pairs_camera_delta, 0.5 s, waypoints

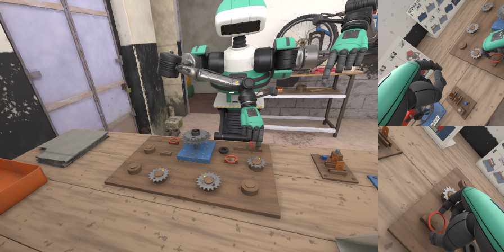R 256 63 668, 10 91 41, -5 41 -91, 23, tips 15 20 124, 15 72 125, 7 44 64, -10 41 57, -22 41 52. L 451 -150 541, 9 90 43, 67 -37 64, 0, tips 33 -78 94, 29 -110 122, 6 -40 64, -10 -38 59, -22 -37 54. Base. Camera 421, -10 -90 -43

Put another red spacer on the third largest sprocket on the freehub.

R: position x=-91 y=-39 z=-9 rotation rx=+0.4 ry=-1.8 rz=-0.7 grip=-15 thumb thumb_x=+1 thumb_y=+12 thumb_z=-2 index index_x=+1 index_y=-11 index_z=-2 middle middle_x=+0 middle_y=+1 middle_z=-1 ring ring_x=-1 ring_y=+2 ring_z=-2 little little_x=+0 little_y=+1 little_z=+0 | L: position x=+0 y=+0 z=+0 thumb thumb_x=+0 thumb_y=+0 thumb_z=+0 index index_x=+0 index_y=-1 index_z=+0 middle middle_x=+0 middle_y=+1 middle_z=+0 ring ring_x=+0 ring_y=+0 ring_z=+1 little little_x=+0 little_y=+0 little_z=+0 | base forward=+0 left=+0 turn_left=+0.0
